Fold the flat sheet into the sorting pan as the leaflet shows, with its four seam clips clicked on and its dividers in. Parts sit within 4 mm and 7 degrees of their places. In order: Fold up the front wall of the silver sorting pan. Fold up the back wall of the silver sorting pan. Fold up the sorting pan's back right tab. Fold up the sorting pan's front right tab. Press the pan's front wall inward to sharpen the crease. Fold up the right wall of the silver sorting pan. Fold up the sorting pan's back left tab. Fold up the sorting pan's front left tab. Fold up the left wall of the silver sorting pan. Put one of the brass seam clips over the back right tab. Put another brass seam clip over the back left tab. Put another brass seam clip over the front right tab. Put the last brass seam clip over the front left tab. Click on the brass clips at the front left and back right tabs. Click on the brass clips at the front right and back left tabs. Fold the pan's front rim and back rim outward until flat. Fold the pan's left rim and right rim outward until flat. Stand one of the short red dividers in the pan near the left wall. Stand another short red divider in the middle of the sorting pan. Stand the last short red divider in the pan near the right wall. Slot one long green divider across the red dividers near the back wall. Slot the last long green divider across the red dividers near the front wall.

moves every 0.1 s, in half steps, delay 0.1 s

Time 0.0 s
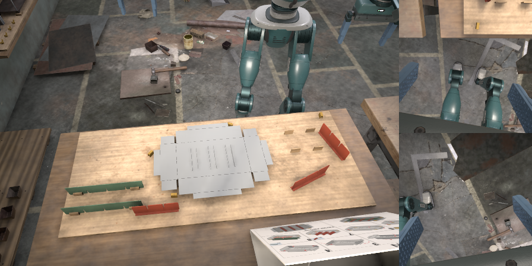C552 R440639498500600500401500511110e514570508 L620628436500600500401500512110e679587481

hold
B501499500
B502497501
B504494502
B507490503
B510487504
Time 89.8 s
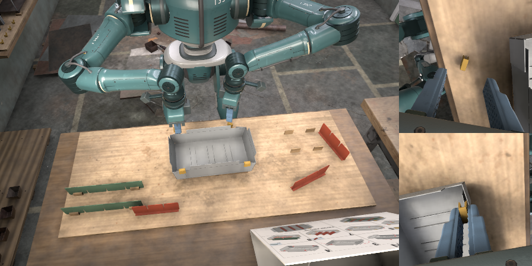C552 R479681392501600500488500599008e407637410 L525690414500600499467500405042e594610424

R500522502 L498548502500508500500
R500520502 L498540502
R498524502 L500534500500500500474
R496532502 L500520498e500506498
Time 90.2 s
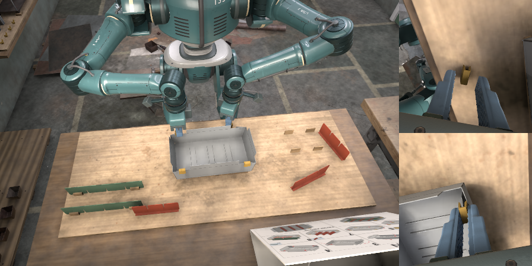C552 R480684392501600500488500599008e408638410 L524700415501600499463500407022e593616423

R492536502 Le500498500
hold
R490528500
hold
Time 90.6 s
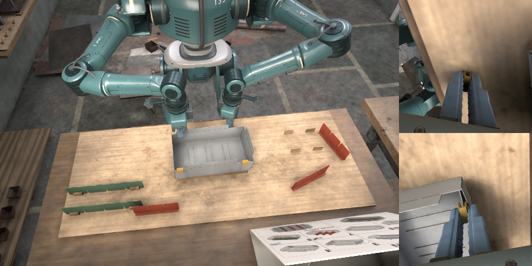C552 R481685392502600500488500599008e408639410 L525701415500600499463499407008e592616423

hold
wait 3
L498500496
hold
hold
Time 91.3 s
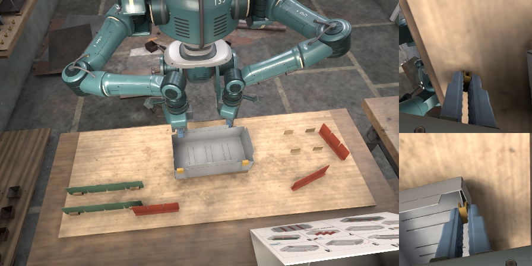C552 R481685392502600500488500599008e408639410 L524701414500600499463499407008e592616422

hold
R490510500 L498490498
R490492500 L498478498
R492474502 L500474498
R498464502 L502478500
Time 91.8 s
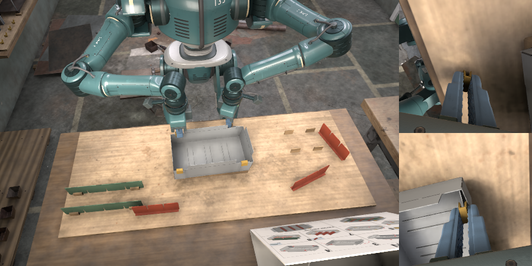C552 R479684392501600501488499599008e407638410 L524698414501600499463500407008e593614423

R500476500 L500486500
hold
L500502500
hold
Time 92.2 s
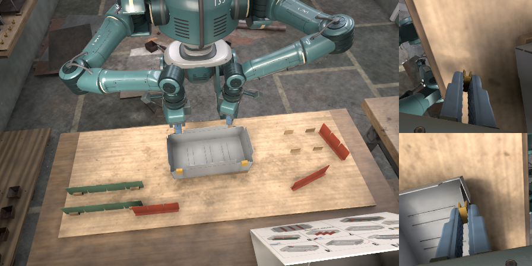C552 R479680392501600501488499599008e407636410 L524696414500600499463500407008e593613423

hold
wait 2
L502502502
hold
hold
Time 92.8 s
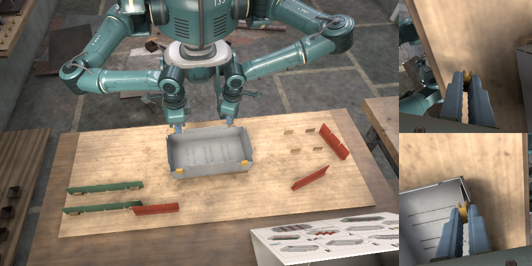C552 R479680392501600501488500599008e407636410 L525696414501600499463500407008e593613423

hold
R498502502486500497500 L508470498500492500500
R496504504474498497500 L518440495500482500500
R494504506470498497500 L524416491500474500500e531450529
R494504506470500497500 L529410483500470500500e530448533
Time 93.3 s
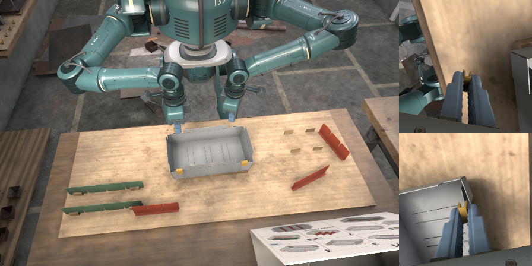C552 R479680393502599488488512598008e404636411 L527687414500600499472499404008e598606428

R494504506470500497500 L528426453500468500500e521464525
R496502504472498495500 L526450423502468500500
R498500502484498497500 L520476405502472500500
L513494396500478498500
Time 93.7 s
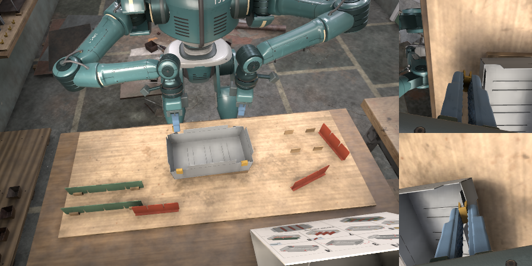C552 R477681394505594467488533593008e400637414 L533672401500600500496500400008e600602430

L503502392498480498500
R500500500500500500500 L489504395498482500500
L456508418498486500500e432508459
L425512440498492500500e414506456
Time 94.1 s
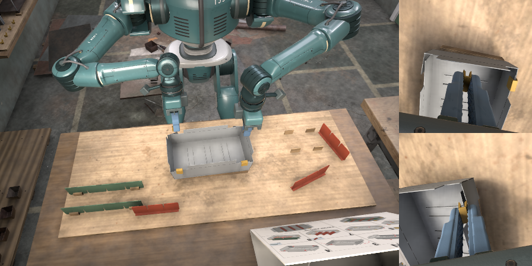C552 R478681394505594467488534593008e401636414 L533672381500600501509501400008e593604425

L416524462
L423538478498500500500
L450554490
L476564495
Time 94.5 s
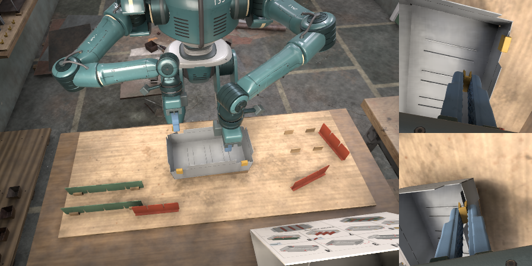C552 R477681394505594466488534593008e401637413 L515679372500600500513500401008e573609415

L492566498
L498562502
L500548502
L500530502
